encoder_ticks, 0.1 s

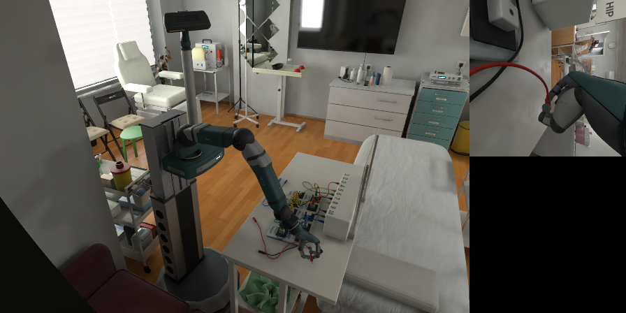R joints 3 71 79 -22 -52, 758 -48 885, 36 -49 -79, 80 60 0, 1, tips 17 36 106, 18 60 107, 6 44 66. Torso joints 795. Base. Camera 1026 -962 1915, -51 71 -49, 82 57 -3
2077,2861,2952,1802,1453,1,17,36,106,18,60,107,6,44,66,795,0,0,2048

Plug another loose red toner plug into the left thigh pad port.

2077,2793,2998,1824,1458,0,18,41,103,19,55,105,6,44,64,796,0,0,2048
